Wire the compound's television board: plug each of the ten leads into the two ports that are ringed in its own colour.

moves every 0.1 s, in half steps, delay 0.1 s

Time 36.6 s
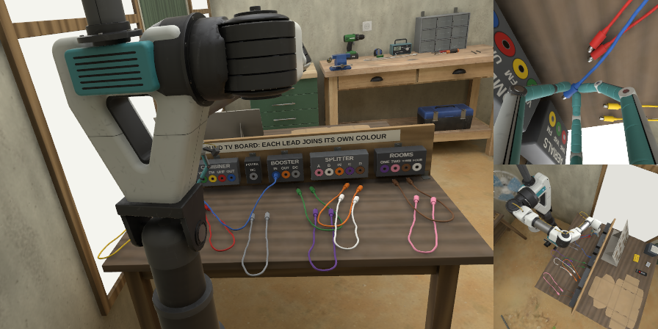C522 R436635536480597513420491441009t500484699i508506698m494505698e520526480

R595488473505554493500t500517494e574480478
R597496474505552493500m503487496e568486478
R594504482505550493500
R586510491505548493500i494490497m503487497
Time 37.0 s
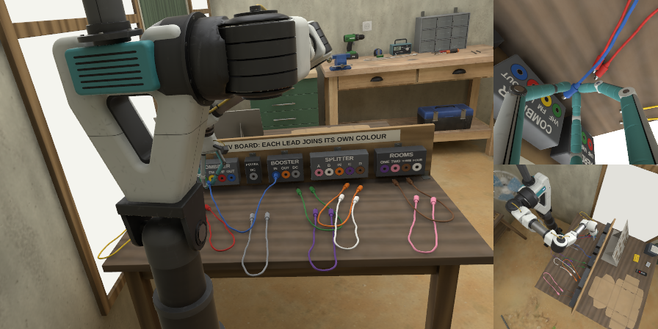C522 R451632533488597520406496465009t500484699i508506698m494505698e531522477

R571512505505540493500
R554512516502530494500
R533508525501520496500
R519504528
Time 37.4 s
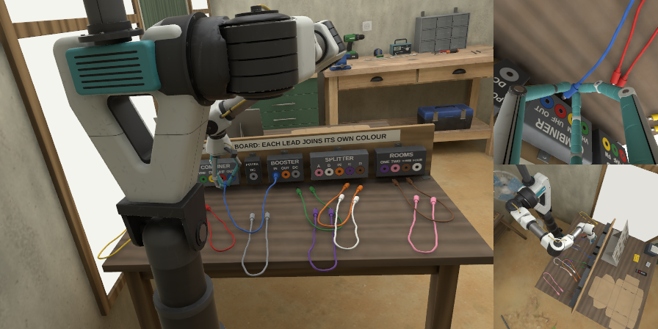C522 R464634533496597524401499487009t500484699i508506698m494505698e537523474

R509502522t500518494i495489496m502487497
hold
R499498504
Rt500517494i495488496m502488497
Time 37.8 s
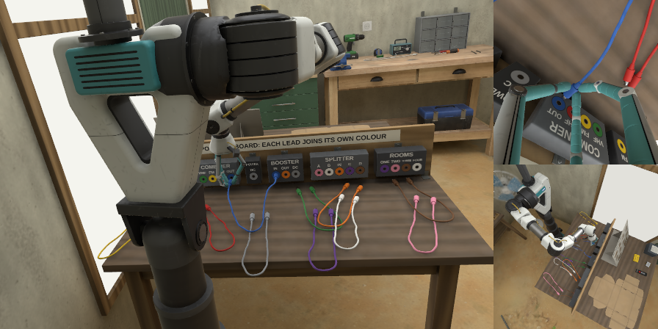C522 R466635537498597524400500492009t500484699i509506698m494505698e537523474

hold
hold
R497496503502498501500
R497496509503498499500
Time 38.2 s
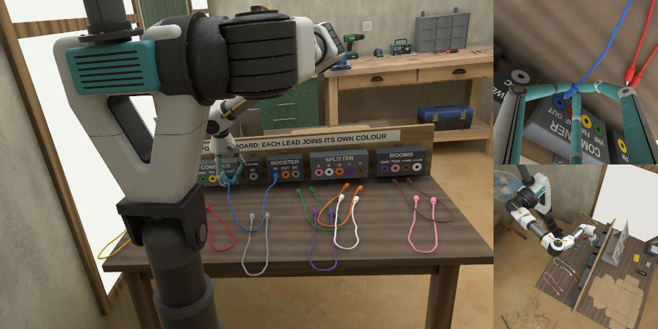C522 R466635537498597525400500492009t500484699i509505698m494505698e537523474

R499496515
R499496519
R498498516503500499500
R499498515506500500500
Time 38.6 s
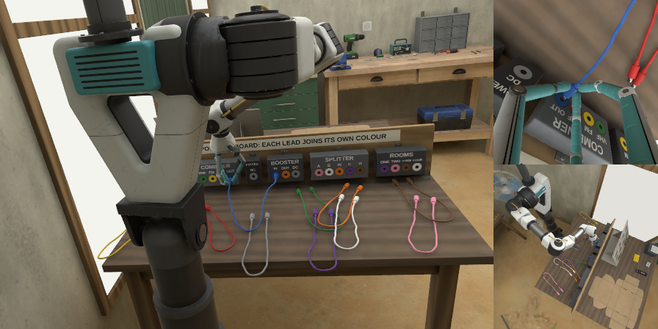C522 R467634540498597526400501491009t500484699i509505698m494505698e536523475

R499498508513500499500
R500498504522500498500
R499498502527500497500i493488495
R497498503529500496500t501520492i490486494m504486496e519518488
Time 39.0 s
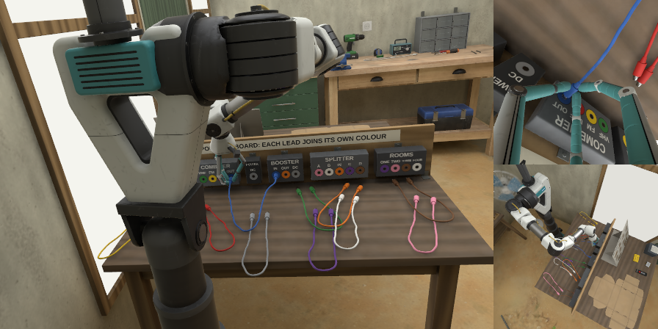C522 R467634541499594534400502491010t500484699i509505698m494505698e537525474

R497496503527500497500t501522492i488485493m506484495
R497496503520500497500t501521492i487484493m507483495
R498494506513500499500t501521492m506482494
Rt501521492
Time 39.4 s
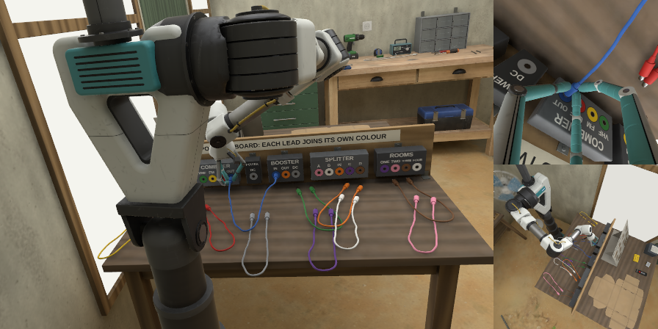C522 R467634542500590543400504492009t500485699i509505698m495504698e539527473

hold
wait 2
R499496502t501516494i490489495m504487496
R498498499t500505499i497496499m501496499
Rt500499500i501500500m499500500
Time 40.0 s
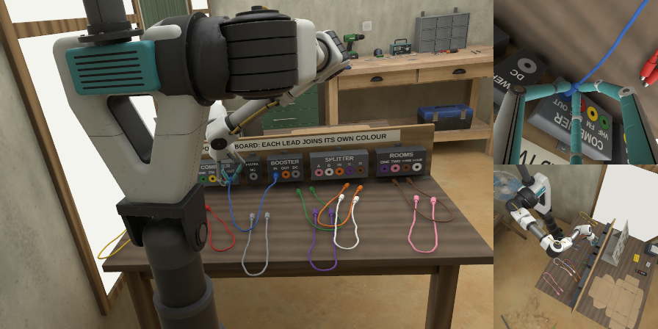C522 R467634542500589545400505492010t500484699i510505698m495504698e539528473

Rt500499500i501500500m499501500
R499498497496496499500t500499500i501501500m498501500
R500498496491492497500t500498500i502501500m497501500
R498498493481484495500t500497500i503501500m497502500
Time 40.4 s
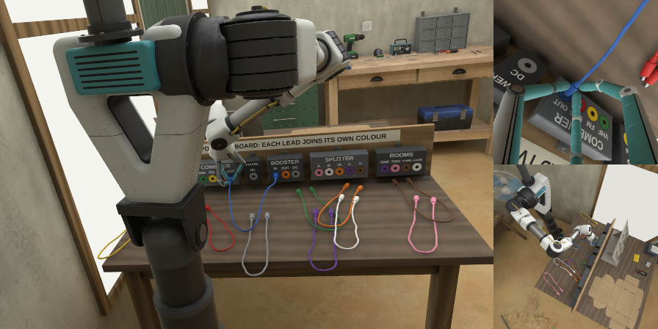C522 R467634541500590544401505490014t500482699i512507698m493505698e539528473

R498498493473478492500
R499498491467474490500t500499500i503502500m494503501
R499498491466472489500t500501500m493503501
R499498491467474490500i502502501e461460518
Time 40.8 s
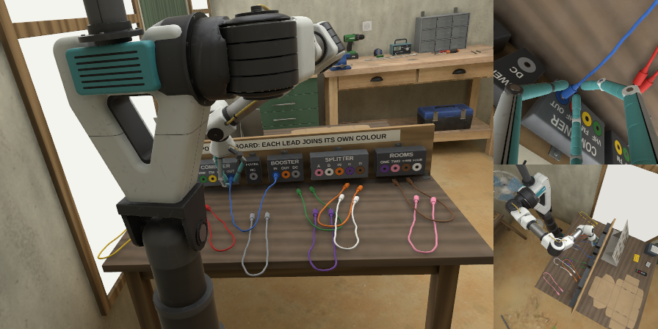C522 R467635540500595532402507479021t500479699i515508698m488508699e537523475

R497498490471476491500i503501501m496502500
R497498490477482494500m498501500
R496498492482486496500t500499500i504500501
hold
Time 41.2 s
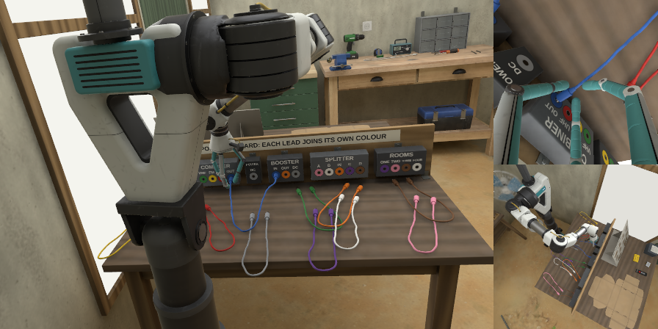C522 R467635538501599517406507466026t500480699i516510699m483510699e530518477

Rt500499501
Ri503500501
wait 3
Ri503500500
R499498497
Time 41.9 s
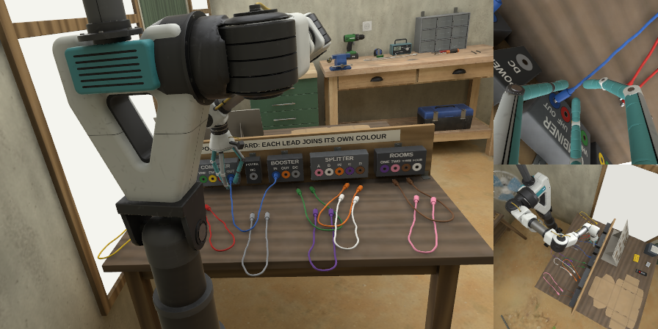C522 R467635537501599514407506464028t500479700i518511700m483510699e529518478

R501500496
R503502497499500497500t500506500i496497500m503498501
Ri495497500
Rt500506500i495497500m504497501
Rt500506500i494497500m505497500
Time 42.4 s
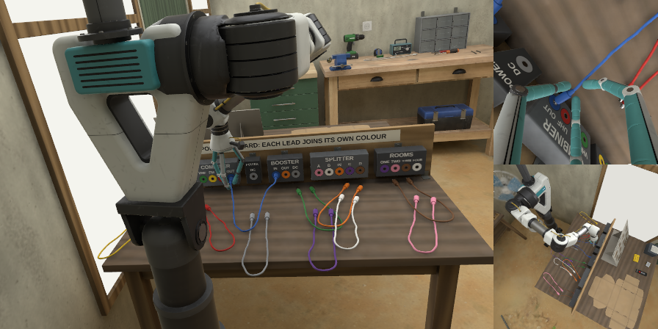C522 R468635537502599514407507464020t500485700i517510700m486508700e529518478

Rt500506499i494496499m505497499
Rt500506500i493496499m506497500
Rt500500499i493495499m505497500
Rt500499500m504497500
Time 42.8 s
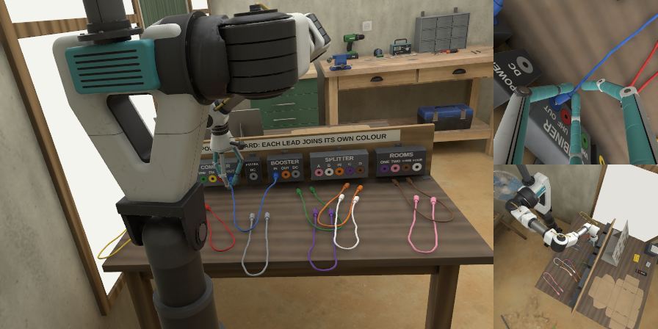C522 R468636537502599514407507464011t500489700i513509701m492505700e529518478

Ri493495498m500499499
Ri493495499
Ri493495499
Ri494495499
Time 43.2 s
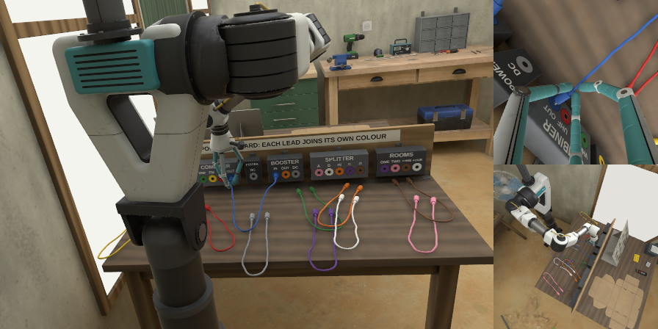C522 R468636537502599514407507464009t500487700i509507701m492505699e529518478

Ri493494498
Rt500502499i496496498
Rt500508497i490492495m507496497
Rt500513495i483489492m514492494
Rt500517494i478486489m518489492
Rt500513495i484489492m514491494
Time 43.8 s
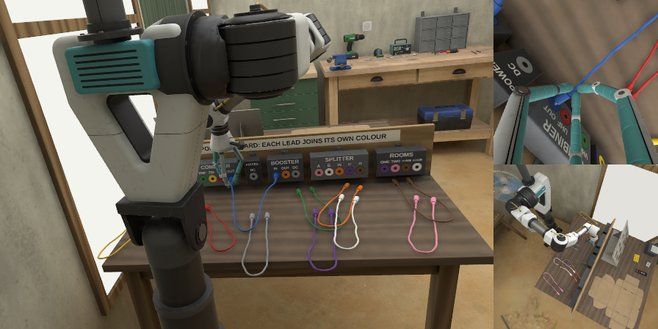C522 R468636537502599514407507464003t500489699i504505700m495504698e529518478

Rt500515495i483488491m515490493
Ri482487491
hold
R497498501
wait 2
R497496503
R494492504
R495490509
R494490517
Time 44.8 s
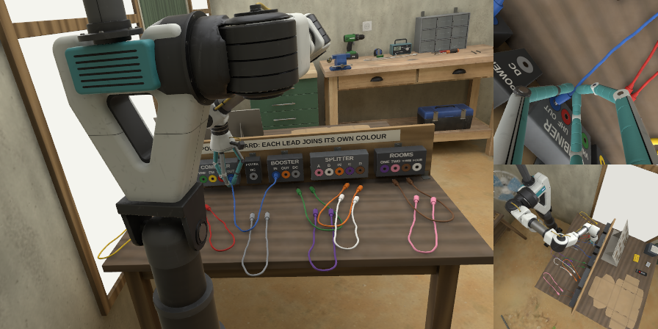C522 R468635537502599513407507464001t500490699i504504699m496504698e529518478

R495492524
R498492529
R498492535
R500490540
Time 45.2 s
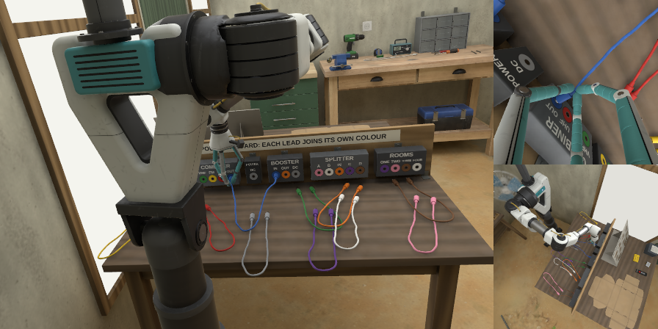C522 R467635538502599513407507464002t500491699i504505699m496506698e528518478

R498492540
R499490538
R496490539
R494490540
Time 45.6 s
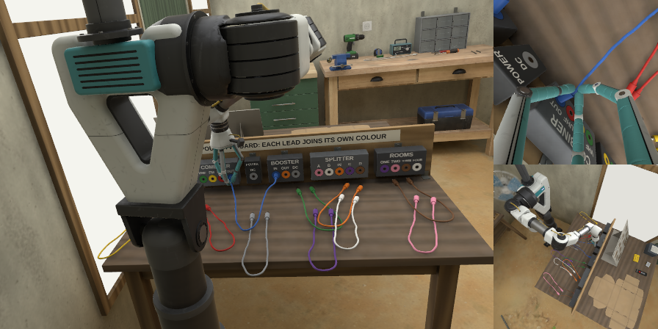C522 R468635540502599512407506464004t500492698i506507700m498508698e526519479

R491490541
hold
R492492527
R495496502e518488496
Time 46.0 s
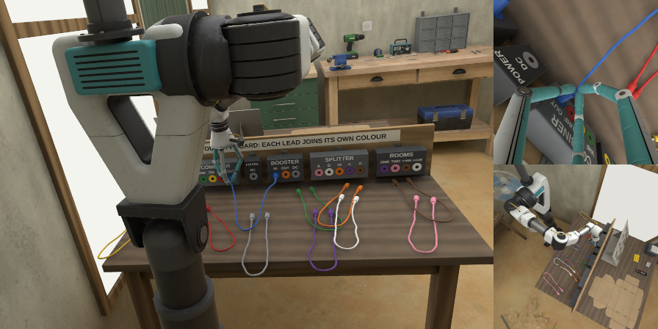C522 R468635540503599511407506464004t500493698i506507700m498508698e525520479

R495498490e529484491
hold
R496498492
R497498497
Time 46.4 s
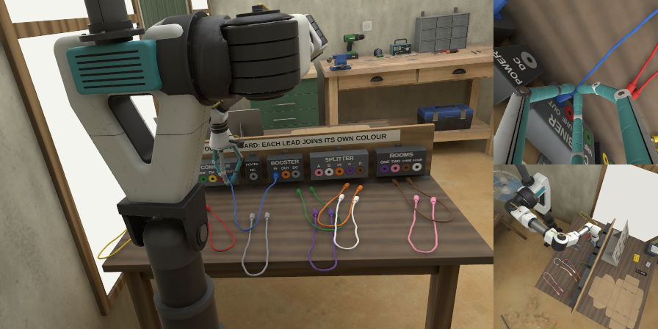C522 R467635539502599513407507464003t500491699i505506700m497506698e527518479

hold
hold
R498498499t500512495i483488491m512489493
R499498497t500504498i494494496m502495498
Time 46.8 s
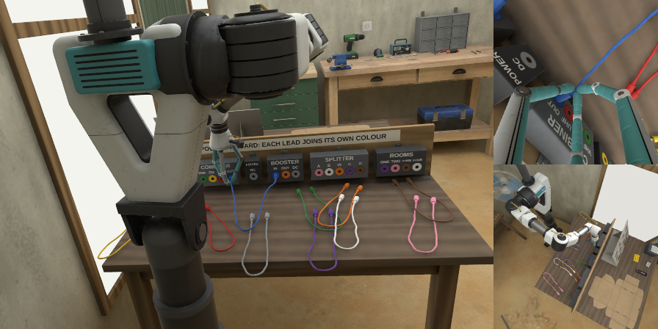C522 R467635539502599514407507464002t500490699i505505700m496505698e528518478

Rt500494500i507502499m491502501
R500496496t500491501i512504500m487504502
Rt500491501i514504500m488505501
R499496491t500493501i514503501m494503501
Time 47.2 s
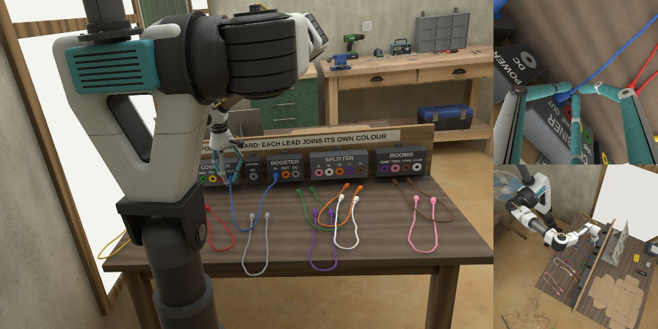C522 R467635539502599514407507464017t500483699i509509699m486508699e528518478

R497486486500502500500t500498500i511501501
R496476482501502503500t500503500i502498501m503499500
R491468471506508507500t500505500i497498501m505497500
R485466460512514513500t500505500i495498500
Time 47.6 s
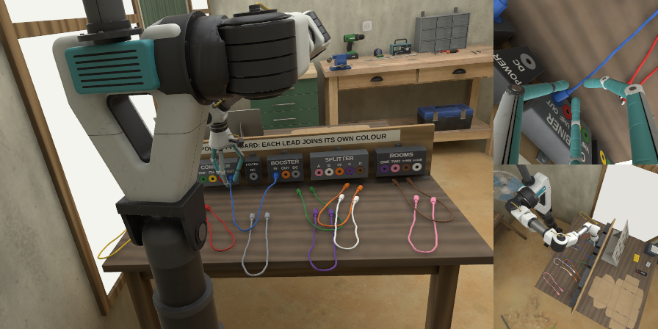C522 R467632537501599515407506465024t500482700i518509700m485509700e531516477

R475468448516522519500t500503500i494498500
R467474439521526523500t500505499i494497498m505497498e560502475
R459482433523530525500t500501500i497499500m500500499
R454492429524530528500m499501500
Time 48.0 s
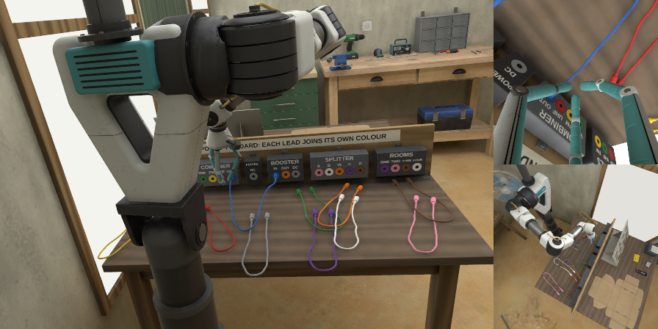C522 R463628530495597523403501475013t500487699i512507699m490506699e537515475

R449496430524530528500
R449500430524532528500
R448504432524532528500
R447506436524530528500
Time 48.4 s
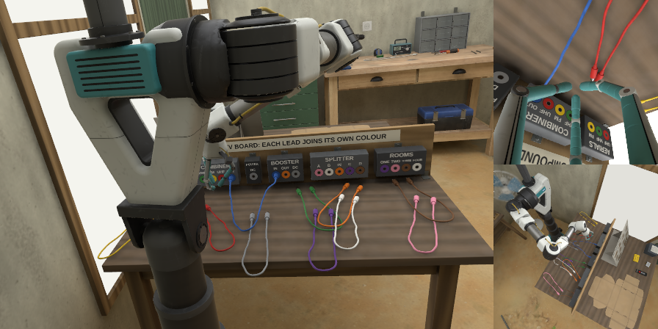C522 R455628520486591539401487493015t500486699i512507700m488507699e546526469

R452512446522528527500
R457516456519524524500
R467516469515518518500
R476512478510512512500
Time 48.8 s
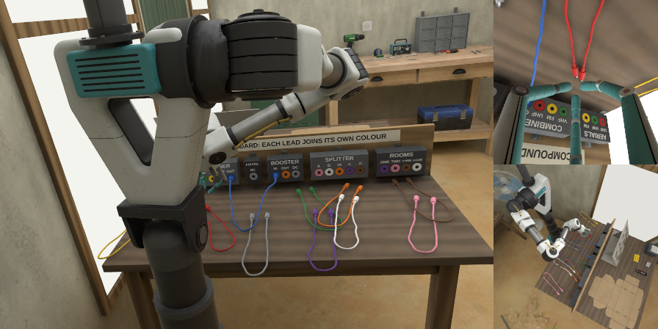C522 R449629513481585549403476504015t500486699i512507700m488507699e548538466

R486508486
hold
R495502496502502501500
hold
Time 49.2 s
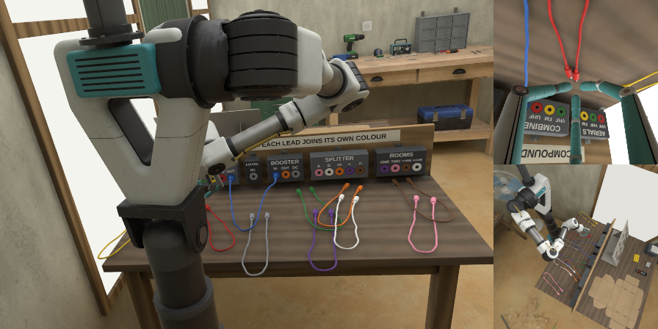C522 R446630512479582553404471507015t500486699i512507700m488507699e548545463

hold
hold
R496518500e494506498
R495542502500502500500e487520495
R492568505500504500500
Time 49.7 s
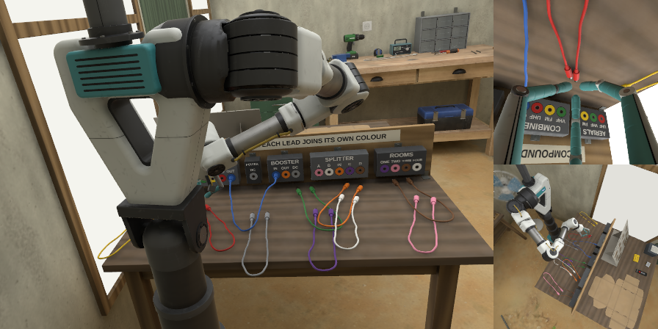C522 R446631512479582553404471507015t500486699i512507700m488507699e547546463

R490584505
R492576505
R493562502503502499500t500503500i497498500m502499500
R496538500t500505500i495497500m504498500
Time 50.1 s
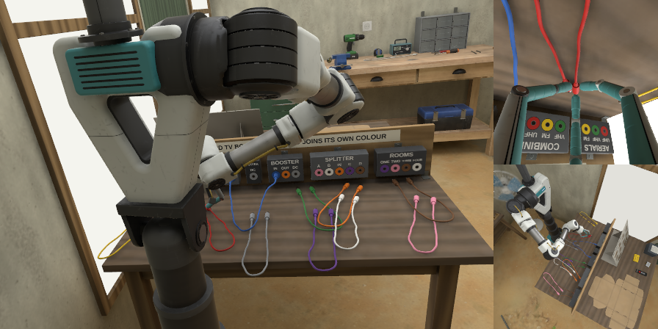C522 R445644513480582553405471509015t500486699i512507700m488507699e543554461

Rt500505500i495497500
R498508499t500505500i495497500m504498500
R499504497t500505500i495497500m504498500
Rt500505500i495496499m504498500
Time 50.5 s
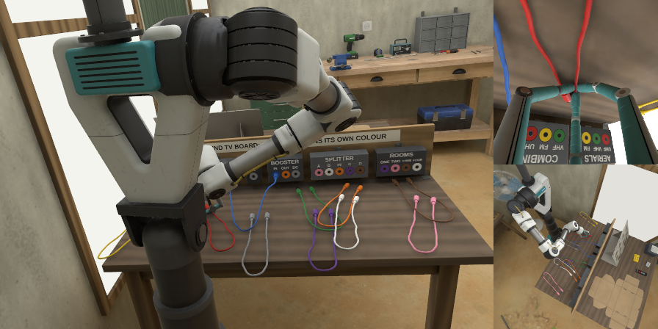C522 R445647513481582555404472509004t500492700i507505700m492505699e543556461

R498502493t500506500i494496499m504497500
R499500480t500507499i494495499m504497500
R496498464t500502499i498497499m505497500e508502495
R497498445m506496499e510508489
